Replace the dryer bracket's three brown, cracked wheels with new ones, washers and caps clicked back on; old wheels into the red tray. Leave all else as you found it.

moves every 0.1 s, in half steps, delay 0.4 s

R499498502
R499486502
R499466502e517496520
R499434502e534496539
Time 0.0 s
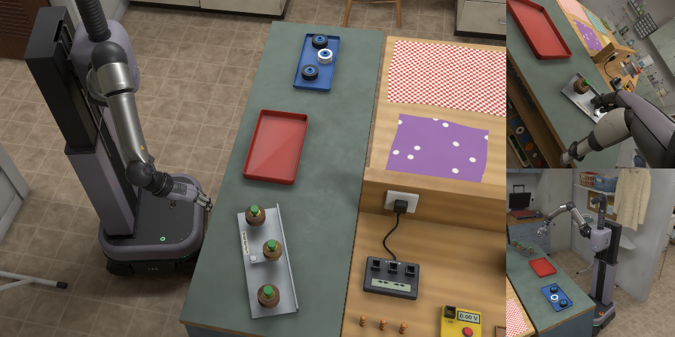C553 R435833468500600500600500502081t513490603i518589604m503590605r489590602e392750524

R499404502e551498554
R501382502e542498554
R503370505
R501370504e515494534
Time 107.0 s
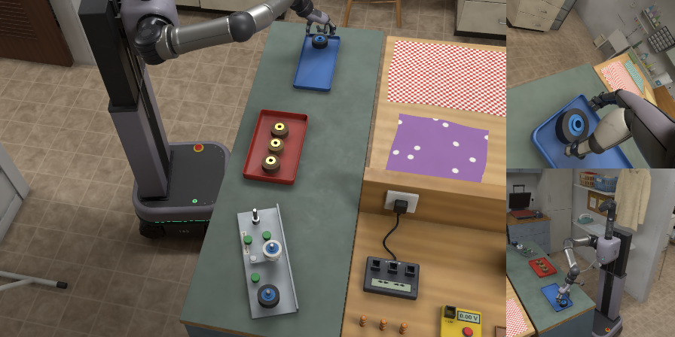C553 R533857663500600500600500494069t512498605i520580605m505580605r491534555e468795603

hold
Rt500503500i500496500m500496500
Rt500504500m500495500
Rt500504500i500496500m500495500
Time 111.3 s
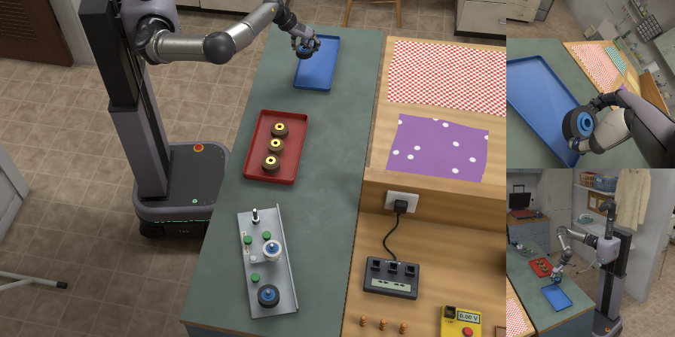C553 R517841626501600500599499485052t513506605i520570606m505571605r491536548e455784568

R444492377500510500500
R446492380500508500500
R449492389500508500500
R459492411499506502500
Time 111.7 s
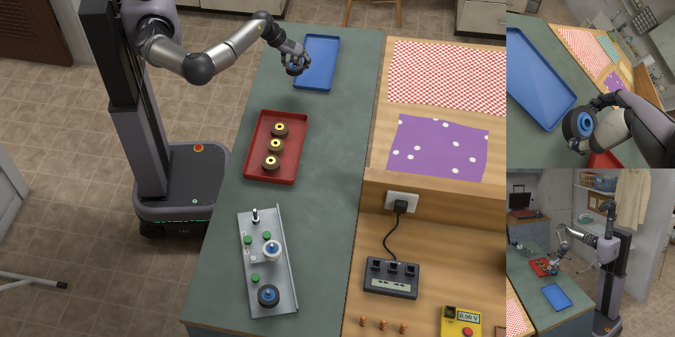C553 R509840607500600500598500481052t513506605i520570606m505571605r491536548e441787551

R471494435499506502500
R483496464
hold
hold
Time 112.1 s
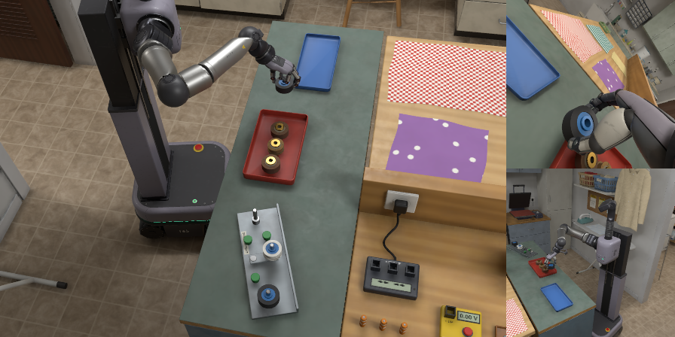C553 R500839585501600500597499475052t513506605i520570606m505571605r491536548e424794538

hold
hold
hold
hold
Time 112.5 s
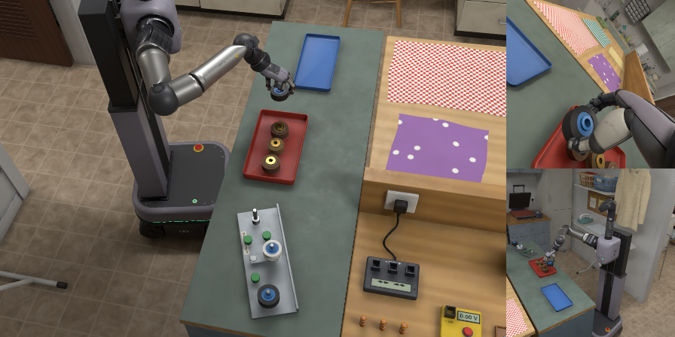C553 R497838578500600500596500473052t513506605i520570606m505571605r491536548e416799535

R501498502
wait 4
B499495500
B498487500
B496477501
R499500496 B493467501
B491458501
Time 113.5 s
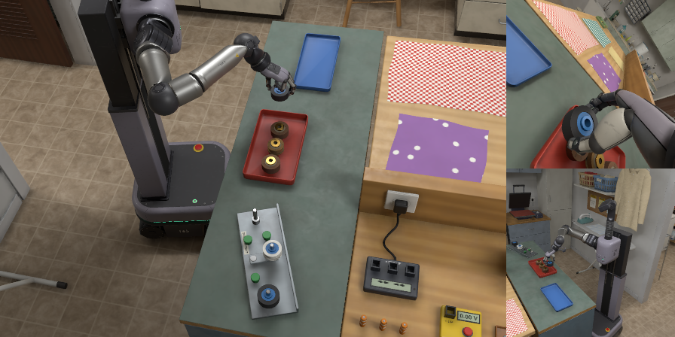C553 R497838578500600500596500473052t513506605i520570606m505571605r491536548e416799535

B490450501
B490444501
B488438502
B487434502
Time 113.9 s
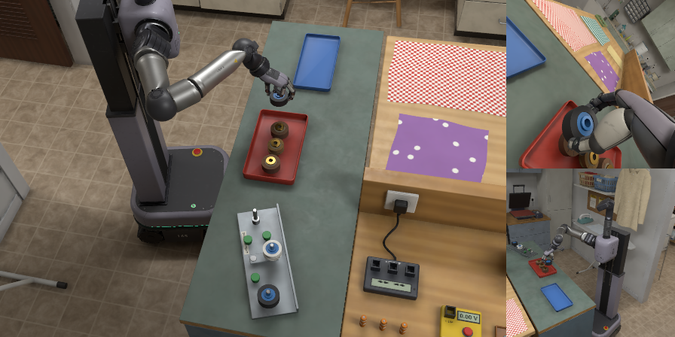C553 R496838572500600500596500473052t513506605i520570606m505571605r491536548e415799527

B487431502
B487429501
B486428501
B486429502
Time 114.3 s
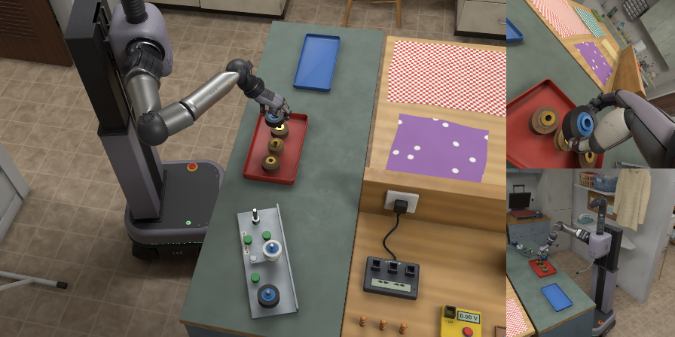C553 R492838548500600500596500474052t513506605i520570606m505571605r491536548e411799504

B487432502
B488436502
B489441501
B490447501
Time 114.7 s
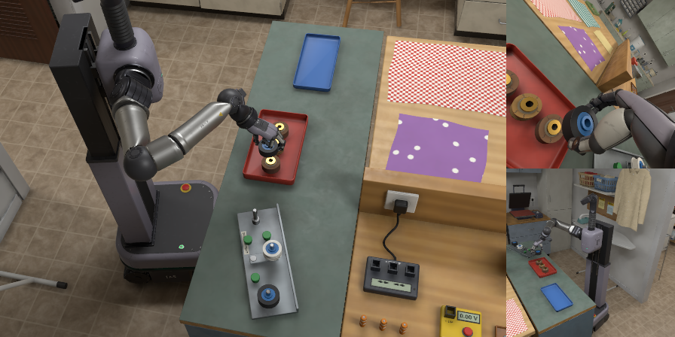C553 R487838519500600500597500474052t513506605i520570606m505571605r491536548e407799475

B491455501
B492463501
B494472501
B496481500
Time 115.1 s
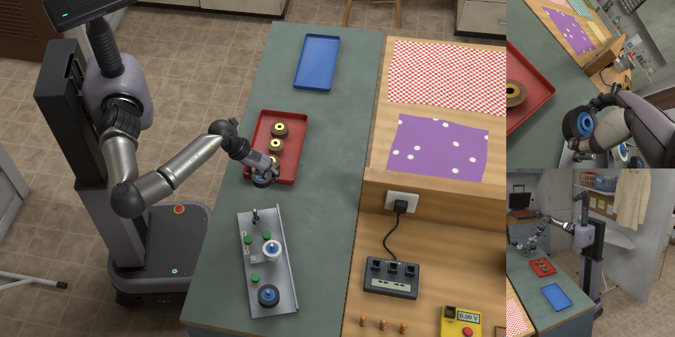C553 R483838493500600500597500475052t513506605i520570606m505571605r491536548e403799449

B499491500
hold
hold
hold
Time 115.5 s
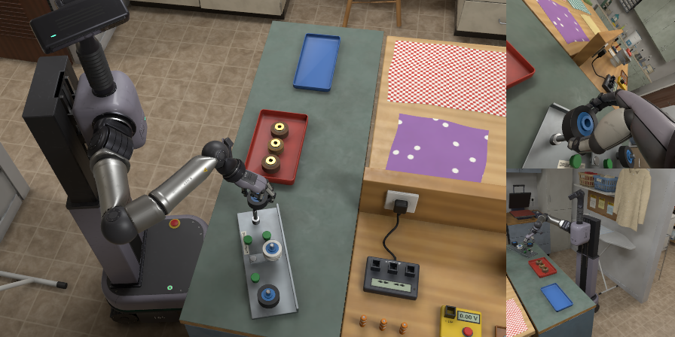C553 R480838477500600500597500475052t513506605i520570606m505571605r491536548e400799433

hold
hold
hold
hold
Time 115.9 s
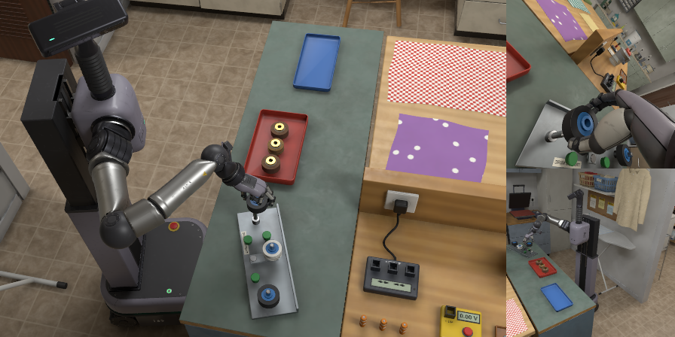C553 R480838475500600500597500475052t513506605i520570606m505571605r491536548e400799430

R495506503
R491514504500502500500
R489518503
R488518505500504500500
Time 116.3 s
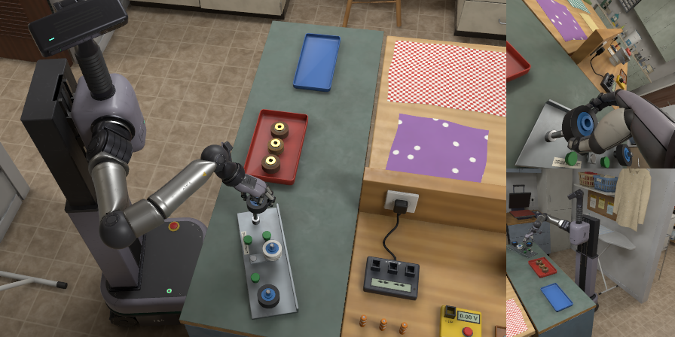C553 R480838475500600500597500475052t513506605i520570606m505571605r491536548e400799430

hold
hold
hold
hold
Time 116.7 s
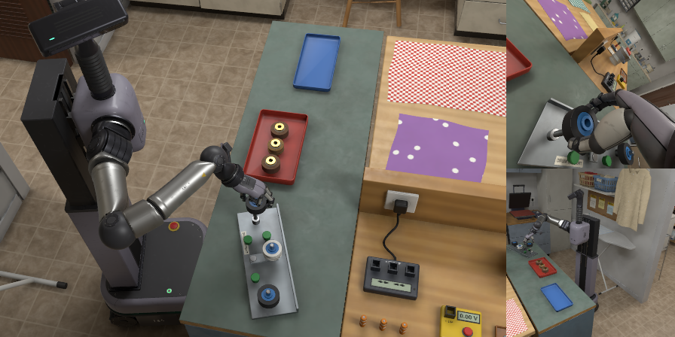C553 R479840475500600500597500474052t513506605i520570606m505571605r491536548e399800430

R497508503
R495518503
R495524503
R497526503
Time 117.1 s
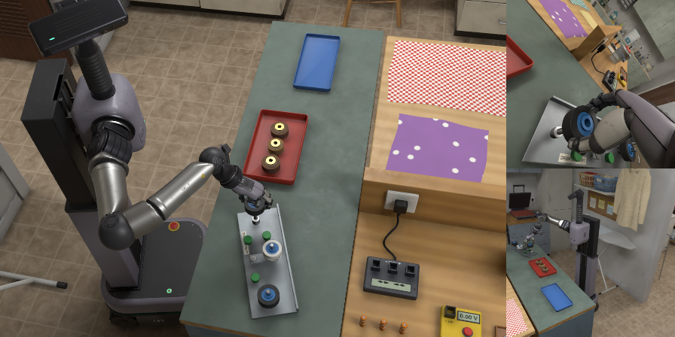C553 R478842475500600500596500473052t513506605i520570606m505571605r491536548e399800430

R499530504
R499536502
R499544502t499515499i500493500r500500499
R499546502
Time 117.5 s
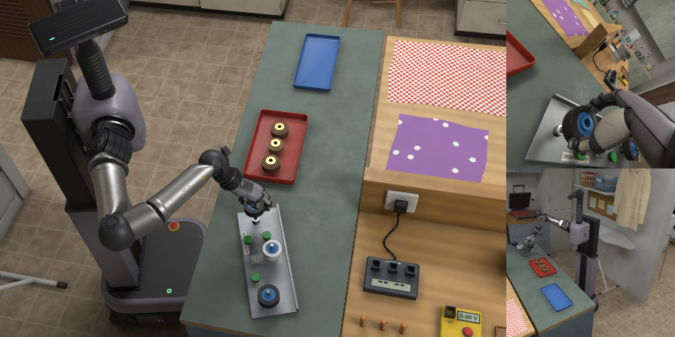C553 R477845475500600500596500473052t513506605i520570606m505571605r491536548e399801430

R499542502
R499530502
R499516502
hold
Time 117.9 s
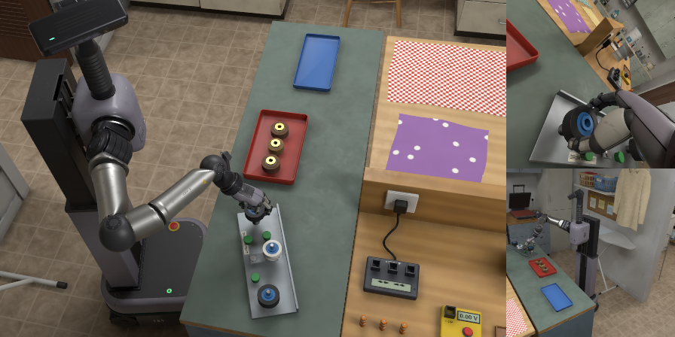C553 R477850475500600500596500473052t512506605i520570606m505571605r491536547e399802430

hold
hold
Rt501511499i500495499m500494499
Rt500504500i500498500m500498500
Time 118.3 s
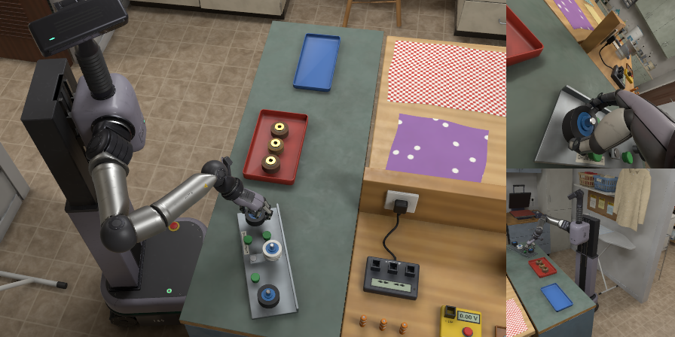C553 R477856475500600500596500473052t511506605i520570606m505571605r491536547e399803430

Rt500499500i500501500m500501500
Rt500498500i500502500m500502500
Rt500497500i500503500m500503500
Rt500496500i500504500m500504500
Rt500497500
R499500502t500499500i500503500m500503500r500499504
Rt501500500i499503500r500498505
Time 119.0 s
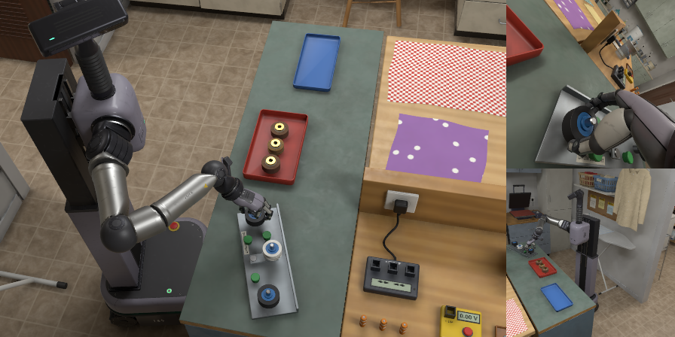C553 R477856475500600500596500473056t512504604i521571606m505573606r491536547e400803430

Rr500498506
Rr500499505
hold
Rr500500502
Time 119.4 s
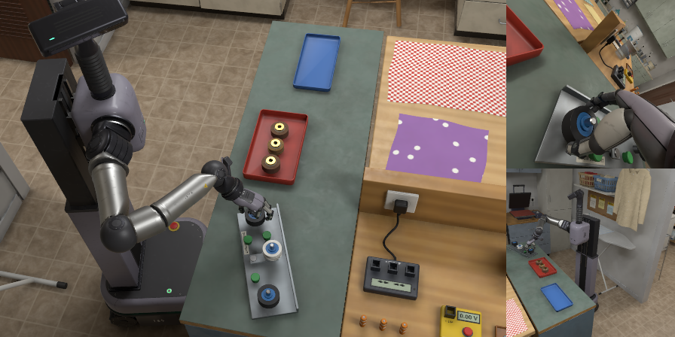C553 R477856475500600500596500473062t511501604i521575606m505576606r491536547e400803430

hold
hold
R499478502
R499456502
R499444502
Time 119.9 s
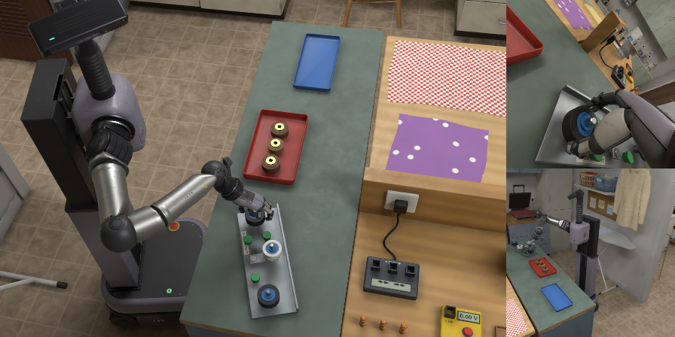C553 R477856475500600500596500473063t512501604i520577606m506577606r491534554e399803430

R499446502
R499464502
hold
hold
hold
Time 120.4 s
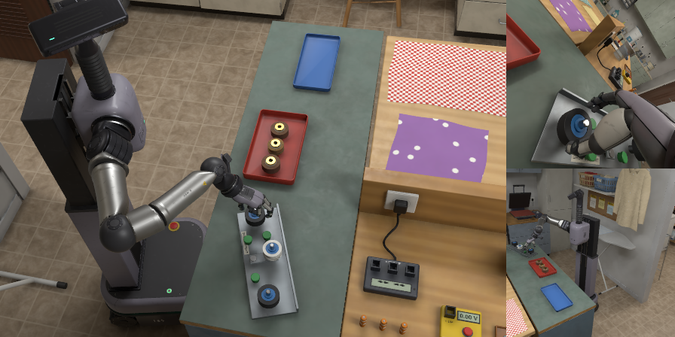C553 R477851475500600500596500473063t512501604i520577606m506577606r491534555e399802430

hold
Ri500501500m500499500
Rt500497500i498504500m499489497
Rt500493500i496508499m499470485
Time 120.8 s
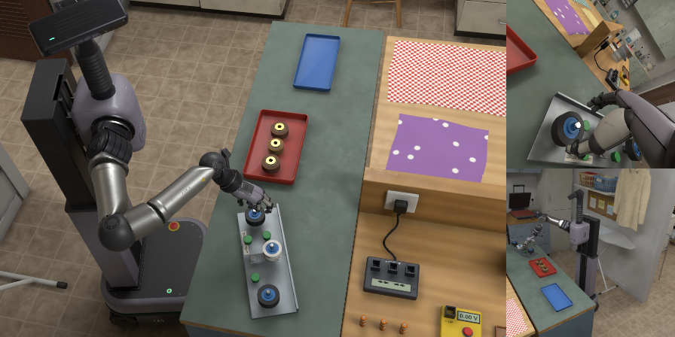C553 R477847475500600500596500473063t512501604i520577606m506577606r491534555e399801430

Rt500490499i494510498m499465469
Rt500491499m500473462
Ri498504499m501489473
Ri499501500m501497487
hold
Ri499500500
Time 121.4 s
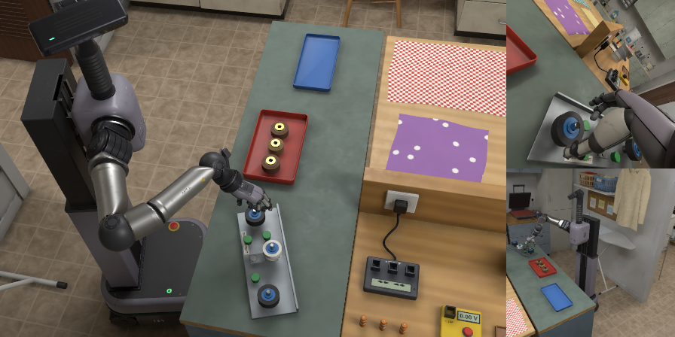C553 R477847475500600500596500473060t512495604i516585605m504548590r491534555e399801430

hold
R502500513t500509500i499493501
R507502533498498499500t501514496i500489497
R513506562498496499500t500516489i500488493
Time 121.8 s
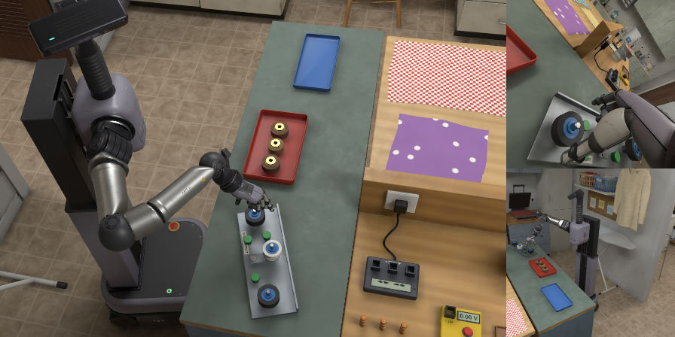C553 R477847475500600500596500473061t512489603i513589604m505537563r491534555e399801430

R519508593498494499500t500512488i500488487
R524512616500494500500t500511491i500490490
R527512627501492498500t501509496i501490494e606452566
R526514631501492498500t500501499i500500501m500500499e605464575
R526514633501492498500t501506498i501495498m500500498r500500499
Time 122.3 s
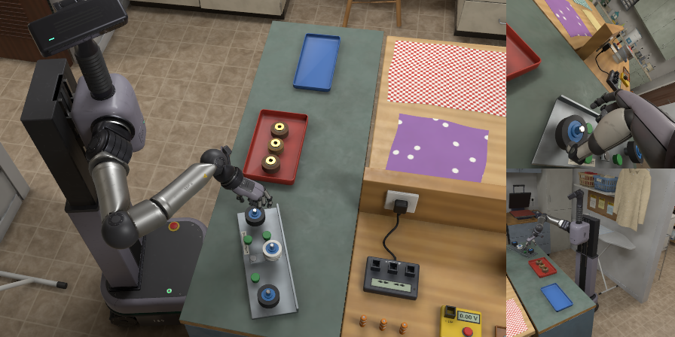C553 R478847479500600500596500474041t513503600i513577602m505537563r491534555e402799431

R524514630501494498500t500500499i500498499m500500499r500500501
R524514626501494498500t500504499i501494498r501500500
R520512608501494498500t500505499i501494498m500500497r500500498
R515508584501494498500t500498500i500499500m500500501r500500501
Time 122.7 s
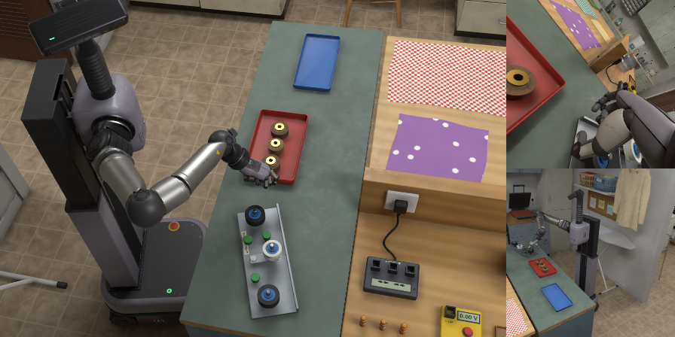C553 R482849496501600499597499477025t513514591i513565592m505537563r491534555e419790441

R508504552t500501500i500498500m500499500r500501500
R502500528t500498501i499503502m500500502r500500502
Ri500502501m500500501
hold
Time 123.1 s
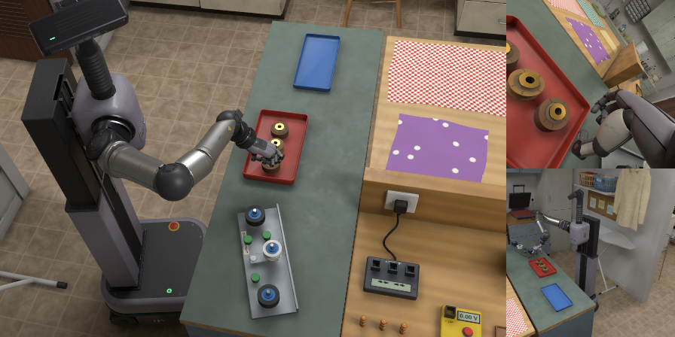C553 R487852519501600499598498481019t513517590i514561591m505537561r492534555e434786456

R499500502
hold
hold
hold
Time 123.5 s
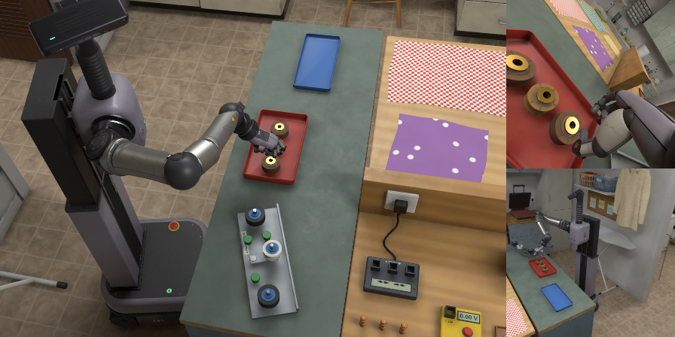C553 R488852525502600499598498482020t513517591i514561592m505537562r492534556e438786462

R498516501
R496532501e508520500
R496550501e512526503
R498554501e512530501
R499546502
R499532502
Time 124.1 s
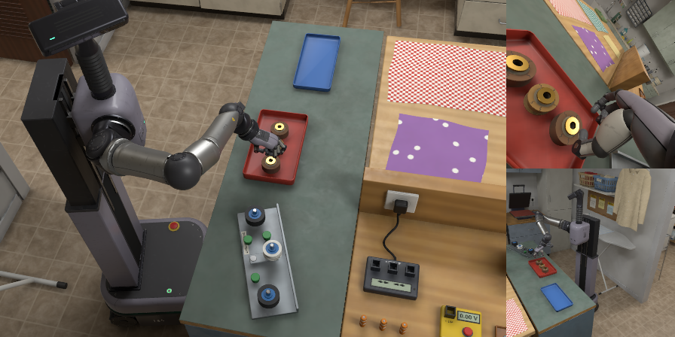C553 R488853525502600499598498482020t513516591i514562592m505537562r492534556e438786462

hold
hold
R498502501
Rt501504500i500496500
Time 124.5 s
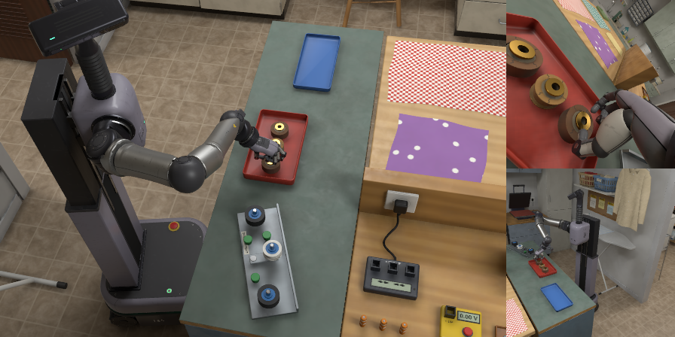C553 R488861525502600499598498482021t513516591i514562592m505537562r492534556e440790463

Rt501505500i500495500
R499500502
Rt500502500i500501500
Rt500500499i501497499r500500499
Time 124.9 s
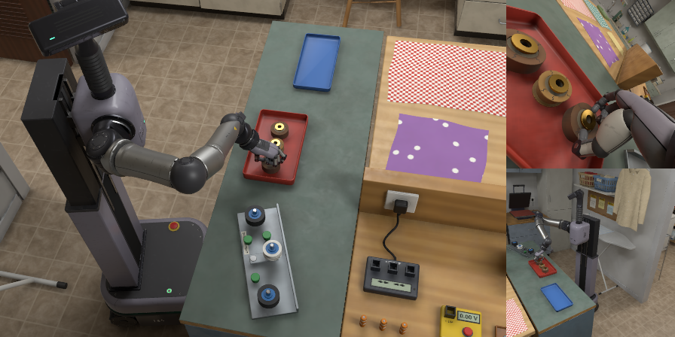C553 R488863525502600499598498482020t513516591i514562592m505537562r492534556e440791463

Rt500503499i501494498m500500498r500500498
Rt500505498i501492497m500500497r500500497
hold
Rt501508498i501493498m500500497r500500498
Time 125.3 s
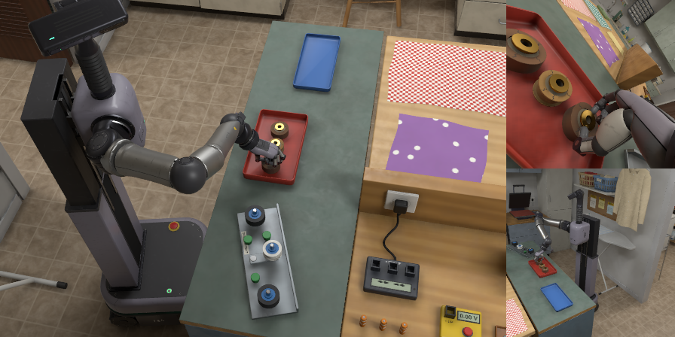C553 R488863525502600499598498482016t514520591i514560592m505537562r492534556e440791463

Rr500500498
Rm500500497r500500498
Rr500500498
hold
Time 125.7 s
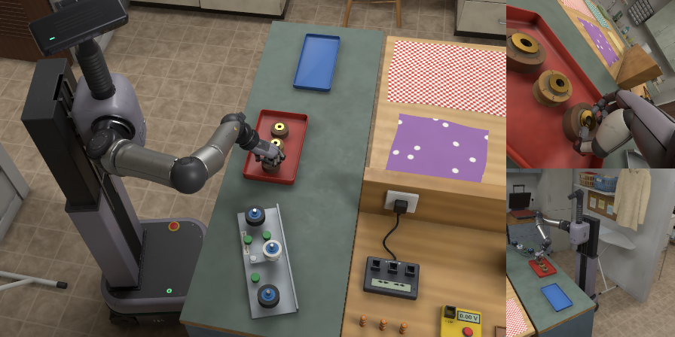C553 R488864525502600499598498482014t514520590i514557591m505537559r492534553e440791463

R499494502i501492497m500500498r500500498
R499482502
R496462493
R491440474500502500500m500501498r500501498
R485432444
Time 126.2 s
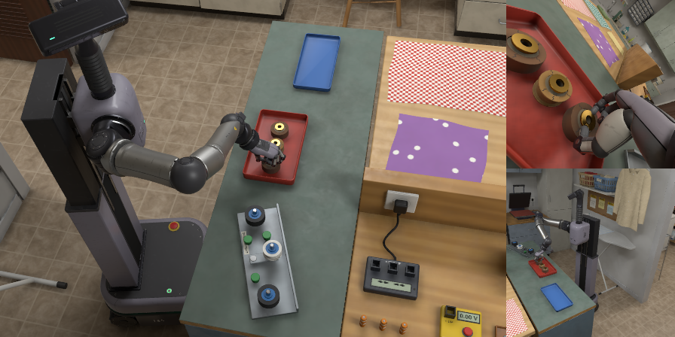C553 R488864525502600499598498482014t514521590i514557592m505537556r492534551e440791463

R480440411500506500500
R475456386500506500500e414506402
R473468373500508500500r500501499
R470474368500506500500
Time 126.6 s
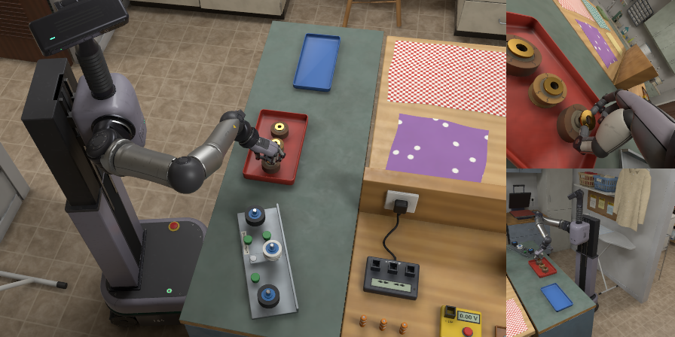C553 R488859524502600499598498482014t514521590i514557592m505537554r492534549e438789461

R470474368500508500500
R469476370
R472478375498508501500
R476486391
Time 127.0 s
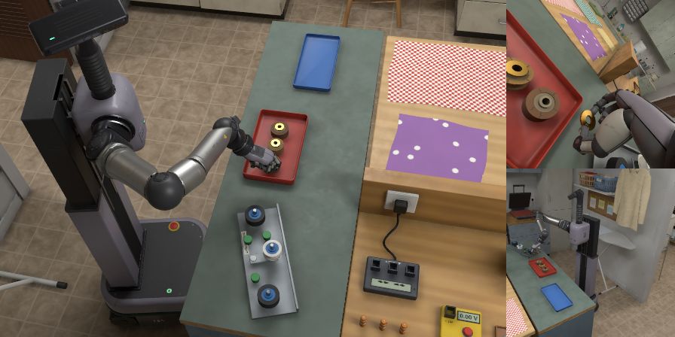C553 R484851507502600500598498479014t514521590i514557592m505538553r492535547e426788447

R482496420
R489504451500502500500
R496504478500502500500
hold
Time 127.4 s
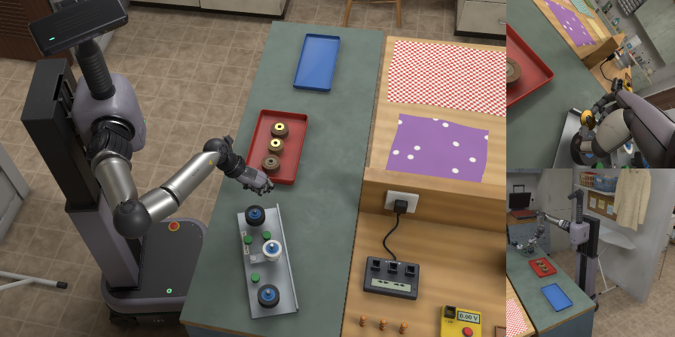C553 R479847485502600500597498476014t514521590i514557592m505538553r492536547e407796433

R500500500
hold
hold
R499516504
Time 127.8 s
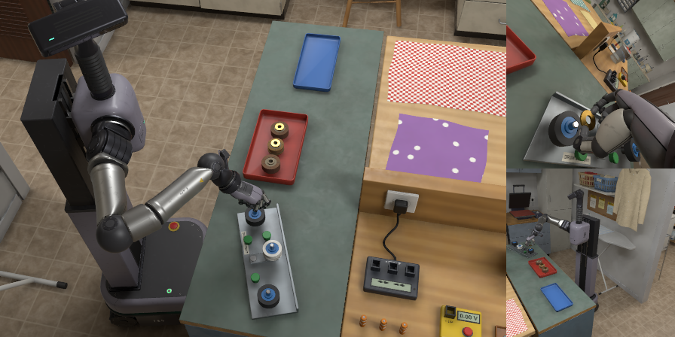C553 R477847474502600500596498474014t514521590i514557592m505538553r492536547e397802429

R498530506
R498538508
R498536506
R499528504
R499520502
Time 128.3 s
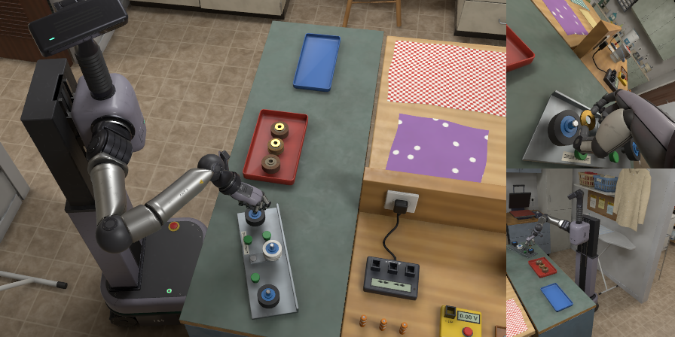C553 R477848474502600500596498473014t514521590i514557592m505538553r492536547e397802429

R499512502
hold
R499500502
hold
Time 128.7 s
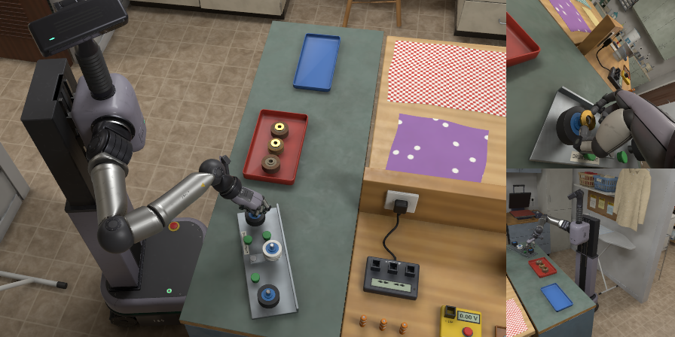C553 R477854474502600500596498473014t514521590i514557592m505538553r492536547e398803429

hold
R499506502
R499512502t500505499i501494498r500501500
R499512502t500502499i500498499r500501500
Rt500499500i500501500r500499500
R499502502t500498500i500502500r500499500
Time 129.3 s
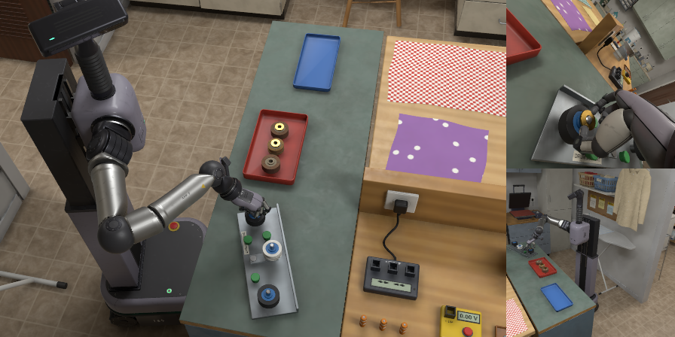C553 R477855474502600500596498473014t514521590i514557592m505538553r492536547e398803429

Rt500496501i500502500
Rt500497500
hold
Rt500500499i500501500m500499504r500499504
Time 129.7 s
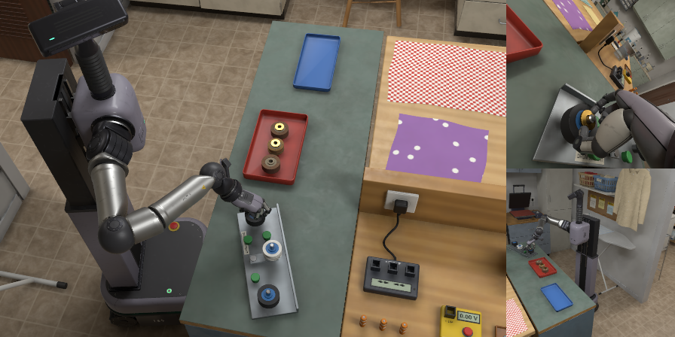C553 R477856474502600500596498473016t514520591i514559592m505538553r492536547e398803429

Rm500499506
Rm500499506r500499505
Rm500500505r500499505
Rr500500504
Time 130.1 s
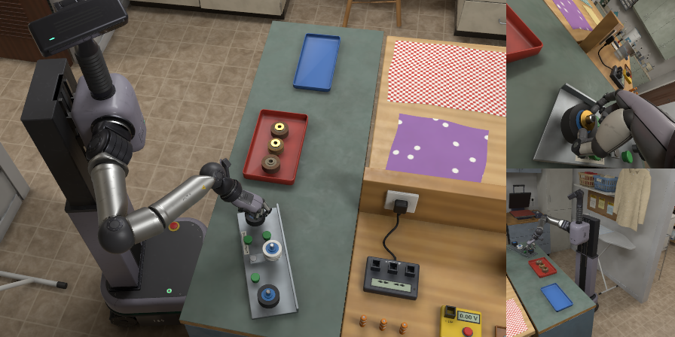C553 R477857474502600500596498473020t514517591i514561592m505538553r492535547e398803429

Rm500500502r500500503
R499488502
R499466502m500500501
R501434504
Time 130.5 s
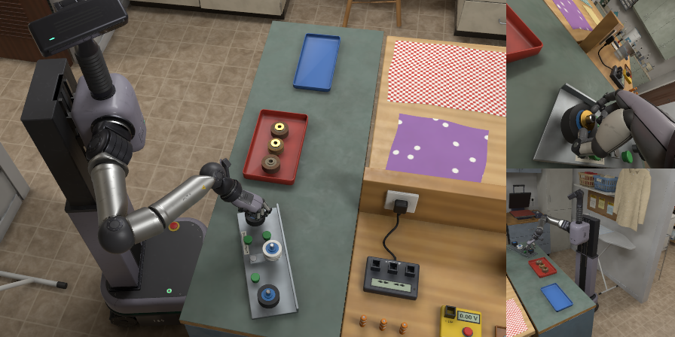C553 R477857474502600500596498473019t514517590i514561592m505536560r492533553e398803429

R502404509
R507402533
R515430571500498500500e555446525
R521470606500496500500t499499500i499501499e584434541
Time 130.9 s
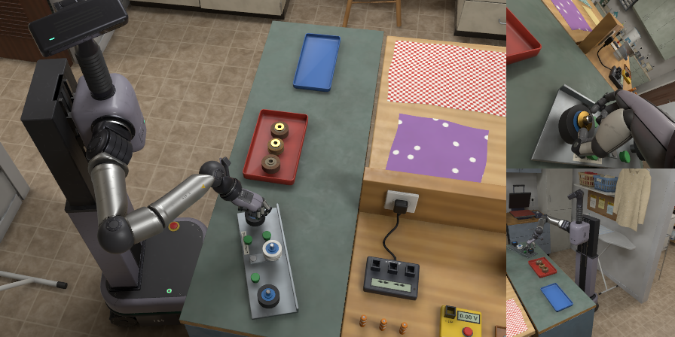C553 R477854474502600500596498473019t514517590i514561592m505536562r492534555e398803429

R525502626499494502500e602436557
R528520631500494500500i500501500
R528528631500494500500
R528530633500494500500
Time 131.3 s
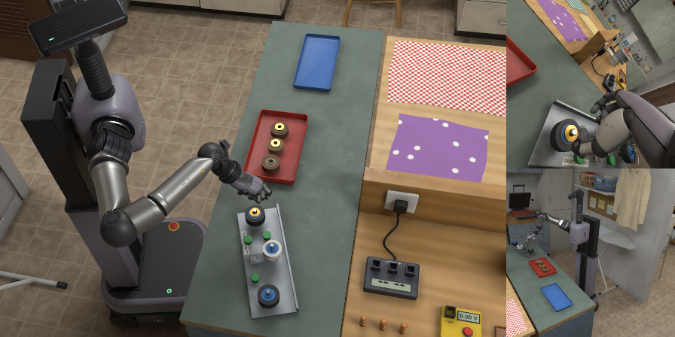C553 R478841478502600500596498473019t514517590i514561592m505537562r492534555e401798431

R528530633500494500500
R526530633500494500500e593484602
R526530633501494498500e586496606
R524528630e575506605
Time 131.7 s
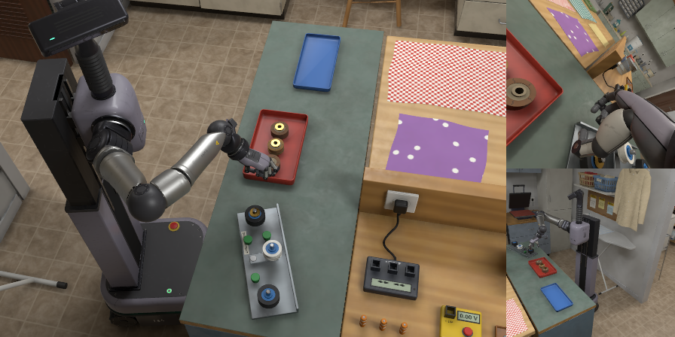C553 R483843501502600499597498477021t513516590i514563592m505537562r492534555e418787441

R525528626501494498500
R522524611
R516518586
R509510555
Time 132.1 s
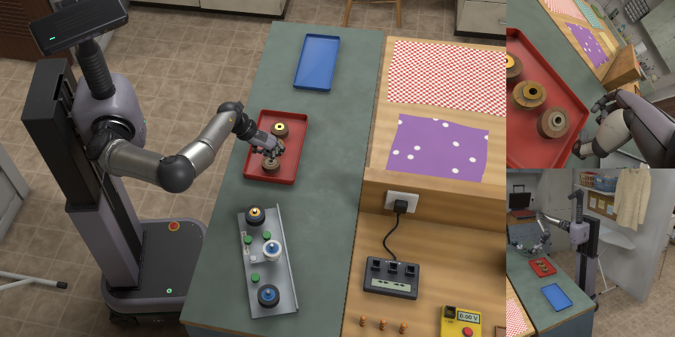C553 R488848523502600499598498480021t513516590i514563592m505537562r492534555e434783458

R504504528
hold
hold
hold
